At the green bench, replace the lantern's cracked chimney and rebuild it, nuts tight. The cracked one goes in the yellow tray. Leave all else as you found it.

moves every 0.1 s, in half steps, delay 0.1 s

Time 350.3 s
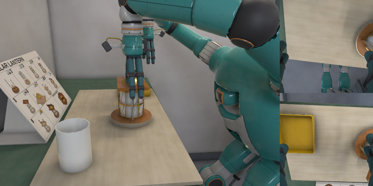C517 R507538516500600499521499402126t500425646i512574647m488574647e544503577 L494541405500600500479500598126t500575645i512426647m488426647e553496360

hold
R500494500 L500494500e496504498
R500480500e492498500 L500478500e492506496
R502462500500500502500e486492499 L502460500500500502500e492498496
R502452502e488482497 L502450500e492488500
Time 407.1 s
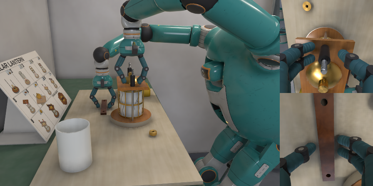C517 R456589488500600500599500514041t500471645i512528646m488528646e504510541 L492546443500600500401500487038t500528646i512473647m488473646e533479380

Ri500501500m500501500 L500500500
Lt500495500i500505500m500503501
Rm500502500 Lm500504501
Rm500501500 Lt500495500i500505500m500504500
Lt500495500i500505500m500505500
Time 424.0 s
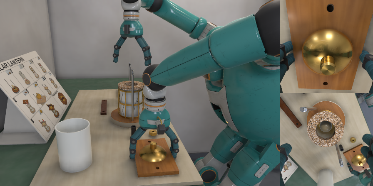C517 R491533458500600500593500462120t500431646i512568647m488568647e513474530 L511590392500600501401501487107t500564646i512440646m488440647e558498345

R500570500 Lt500502500i500498500m500498500
R500576500 Lt500503500i500497500m500496500
R500572500 Lt500504500i500496500m500496500
R500564500 Lt500509500i500490500m500490500
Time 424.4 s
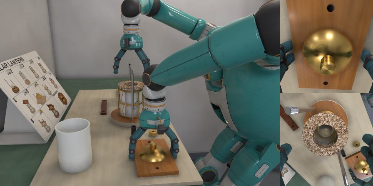C517 R490546459500600500593500462120t500431646i512568647m488568647e510481530 L511590392500600501401501487113t500568646i512437646m488437647e559498345

R502544500 Lt500508499
R500524500 Lt500504500
R500510500
Lt500498500
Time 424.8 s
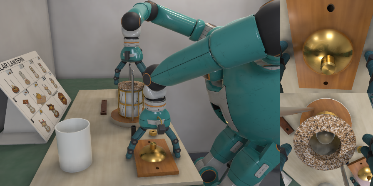C517 R490555459500600500593500462120t500431646i512568647m488568647e509484530 L511590392500600500401500487126t500575645i512428646m488428647e559498345

Lt500498500
hold
Rt500505500i500496500m500496500
Rt500512500i500488500m500489500
Rt500512500i500488500m500489500
Ri500489500m500489500
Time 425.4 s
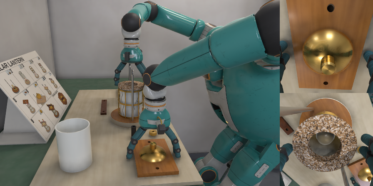C517 R490555459500600500593500462105t500438646i512560647m488561647e509484530 L511590392500600500401500487126t500573645i512428646m488428647e559498345

Rt500495500i500501500m500501500
Rt500502502i500496501m500498501
Rt500512502i500492501m500493501
Rt500520501i500483501m500484501
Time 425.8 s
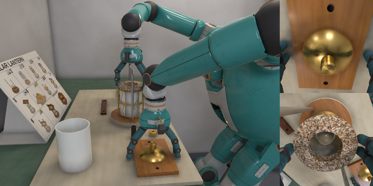C517 R490555459500600500593500462101t500439647i512556647m488557647e509484530 L511590392500600500401500487126t500573645i512428646m488428647e559498345

hold
Rt500519500i500483500m500485500
hold
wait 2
R500484500 L500470500
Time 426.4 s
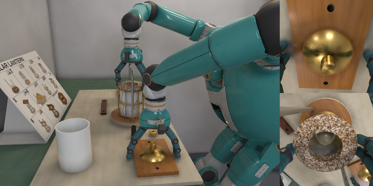C517 R490555459500600500593500462097t500440646i512554647m488554647e509484530 L511590392500600500401500487126t500573645i512428646m488428647e559498345

R500464500 L499440504500498500500
R500434500 L492430527500494500500
R500414500 L485436553500490500500
R498406502 L479436572500486500500e457472537
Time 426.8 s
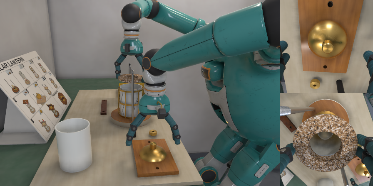C517 R491542458500600500593500462097t500440646i512555647m488554647e511478530 L509576398500600500401500483126t500573645i512428646m488428647e558493346

R499416504 L475438582500482500500e448468548
R507444523 L475438587500480500500
R514472546 L474438589500480500500
R523492575 L474440589500482500500
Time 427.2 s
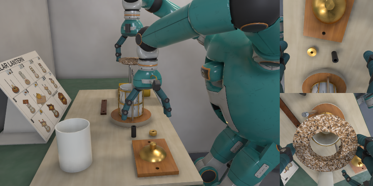C517 R493529465500600500593500463097t500440646i512555647m488554647e514473535 L503561418500600500405500468126t500573645i512428646m488428647e547486357

R530498597 L474440589500482500500
R533502605e531494607 L475438587500480500500
R533504605 L475438587500480500500
R533514601 L475438587502482500500e466466576
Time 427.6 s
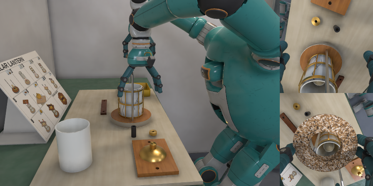C517 R499529485499600500593500462097t500440646i512555647m488554647e520472557 L499550435500600499410500456126t500573645i512428646m488428647e537480371

R530534595500500498500 L475440587502482500500
R521564571 L473440585500482500500
R513588544 L475442584500482500500
R507604521 L479450570500484500500
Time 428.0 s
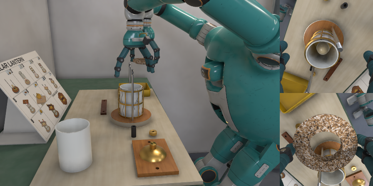C517 R504542501500600500593500462097t500440646i512555647m488554647e525479573 L493536454500600500417500444126t500573645i512428646m488428647e532474389

R503608504e482538502 L485464551500488500500
R502608498e477536491 L492480527
R500608498e475542491
R500608498e475544491
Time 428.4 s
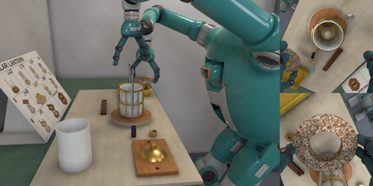C517 R504569502500600500593500462097t500440646i512555647m488554647e520487572 L492531461500600500421500439126t500573645i512428646m488428647e530472397

R502606500e473546487
R500588500
R502568500 L500500500
R500540500
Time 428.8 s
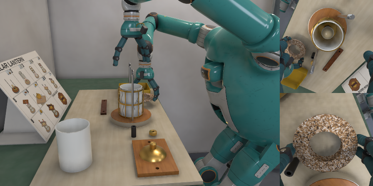C517 R504587502500600501593500462097t500440646i512555647m488554647e516497569 L491531461500600500421500439126t500573645i512428646m488428647e530473396

R500526500
R500512500
hold
hold
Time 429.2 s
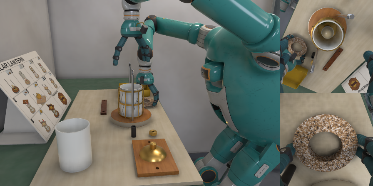C517 R504589502500600500593500462097t500440646i512555647m488554647e515499568 L491531461500600500420500439126t500573645i512428646m488428647e530473396

hold
R500498500t500510501i500492500m500493500 L500522500
R500496500t500499500i500500501m500500501 L500544500
Rt500498500i500501500m500501500 L500558498
Rt500497500i500502500m500503500 L502564500
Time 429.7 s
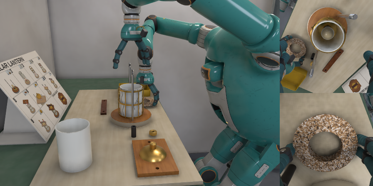C517 R504589502500600500593500462100t500438646i512556647m488556647e515498569 L491539461500600500420500439126t500573645i512428646m488428647e529476396

Rt500497500i500503500m500503500 L500566500e490522497
Rt500494500i500508500m500508500 L500566500
Rt500493500i500511500m500510500 L500560500
Rt500495500 L502554500
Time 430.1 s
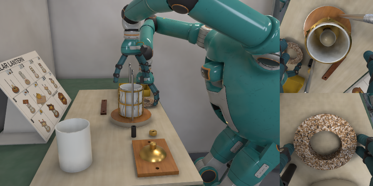C517 R504588502500600500593500462111t500434646i512561647m488561647e515498569 L492552461500600500420500439126t500573645i512428646m488428647e526481396

Rt500498500 L500536500
L500522500
Rt500501500 L500510500
hold
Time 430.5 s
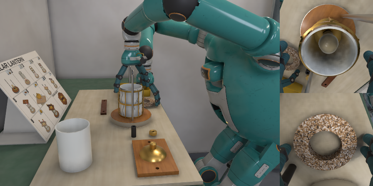C517 R504588502500600500593500462120t500430646i512568647m488567647e515498569 L492559461500600500420500439126t500573645i512428646m488428647e525484396

hold
hold
Lt500491500i500509500m500508500
Lt500488500i500513500m500512500
Lt500489500i500512500m500511500
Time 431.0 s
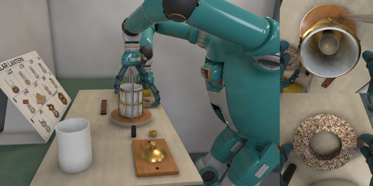C517 R504588502500600500593500462120t500431646i512568647m488567647e515498569 L492559461500600500420500439109t500564646i512438647m488437647e525484396

Lt500492500i500511500m500511500
Lt500504500i500510500m500511500
Lt500502501i500501500m500501500
Lt500494502i500503501m500502501
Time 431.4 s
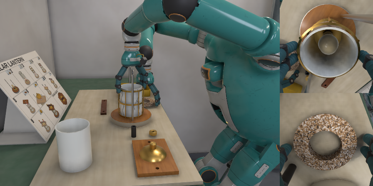C517 R504588502500600500593500462120t500431646i512568647m488567647e515498569 L492559461500600500420500439101t500565646i512447647m488447647e525484396

Lt500479501i500513500m500512500
Lt500478501i500516500m500515500
Lt500480500i500516500m500514500
Lt500480500i500517500m500514500
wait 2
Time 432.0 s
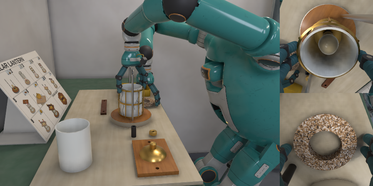C517 R504588502500600500593500462120t500431646i512568647m488567647e515498569 L492559461500600500420500439094t500559646i512447647m488448647e525484396

hold
L500488500
L500472500
L500446500
R500500500 L500424498
L498410498
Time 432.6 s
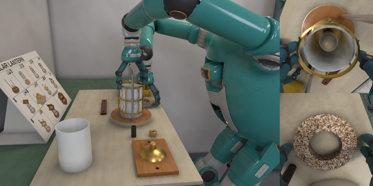C517 R504588502500600500593500462120t500431646i512568647m488567647e515498569 L492549461500600500420500439094t500559646i512447647m488448647e527479395

L498404500
L500404500
R500496500 L502402500
R500472500 L502406500e521460513
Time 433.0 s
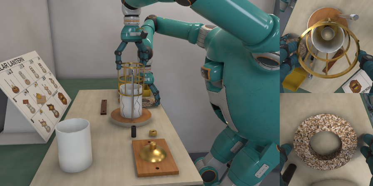C517 R504588502500600500593500462120t500431646i512568647m488567647e515498569 L492531461500600500420500439094t500559646i512447647m488448647e531471396

R498446498 L500406500e520460519
R496422487 L500408500500500500500
R495410479 L498420500
R491406473 L480446495
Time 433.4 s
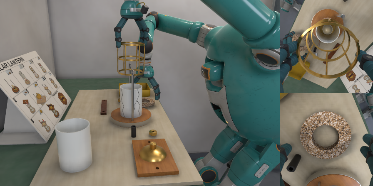C517 R503573499500600500593500462120t500431646i512568647m488567647e517491569 L491509461500600500421500439094t500559646i512447647m488448647e535464400

R488406468 L461472491
R485410458e498456466 L444506481
R483416445 L437532470
R480422437 L442550450
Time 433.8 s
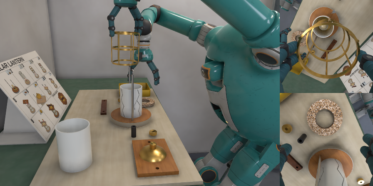C517 R500553490500600500593500462120t500431646i512568647m488567647e517482562 L481508457500600500420500439094t500559646i512447647m488448647e532467405

R480428433 L452556435
R477438427 L469556424
R474448418 L488556418
R475454414 L501556413
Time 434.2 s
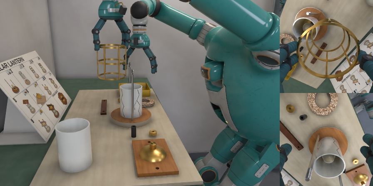C517 R496540477501600500593500462120t500431646i512568647m488567647e514477547 L474519444500600500420500439094t500559646i512447647m488448647e530474393

R476456416 L507558416
R481462431 L508564420
R484474450 L507572430
R491486473 L505580442e514526451
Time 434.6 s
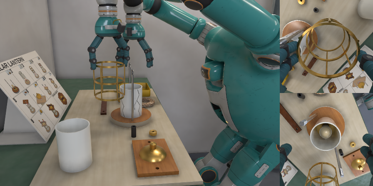C517 R492532461501600500593499462120t500431646i512568647m488567647e512475531 L474533426500600500420500439094t500559646i512447647m488448647e534480378

Re505490491 L504586456
L503590476
L501594492
L500576500
